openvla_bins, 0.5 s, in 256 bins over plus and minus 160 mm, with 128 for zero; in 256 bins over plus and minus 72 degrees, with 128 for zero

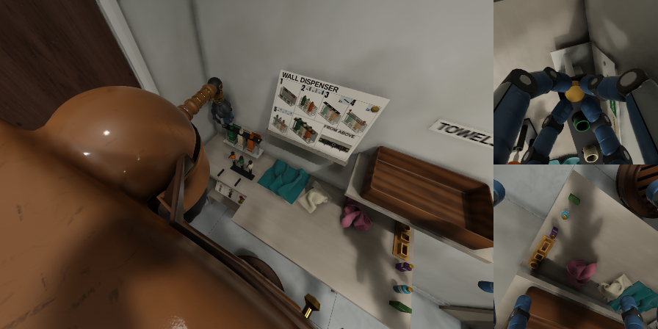R 641 347 335, 0 60 80, -70 -57 42, 195, tips 0 -110 179, 109 0 179, 0 109 179, -109 0 179. L -153 -294 1147, 8 50 87, -1 -87 50, 24, tips 0 21 178, 22 1 179, -4 -23 179, -21 1 178. Base. Head 45 53. Camera 946, 0 -60 -80

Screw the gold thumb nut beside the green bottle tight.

129 128 128 128 128 128 255 128 128 128 128 128 128 128 128 128 128 128 128 128 128 128 128 128 128 45 128 132 128 131 127 128 130 124 128 124 127 129 128 128 128 128 128
